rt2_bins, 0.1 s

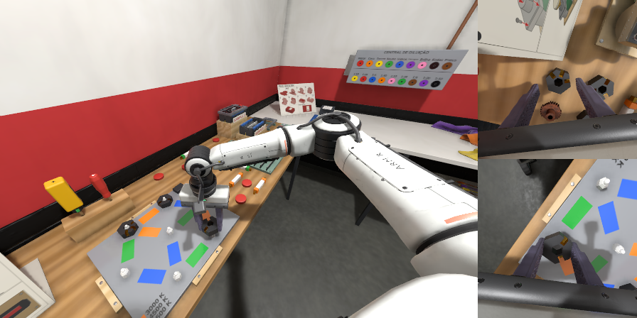R 467 -88 69, 0 0 -100, 48 88 0, 51. L 237 736 59, -1 0 -100, -55 -83 1, 74. Base. Head -26 34. Camera 150 -38 545, 74 -36 -56, -43 -90 0

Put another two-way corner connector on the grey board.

0 128 128 128 128 128 128 173 128 128 127 128 128 128 107 128 128 128 128 128
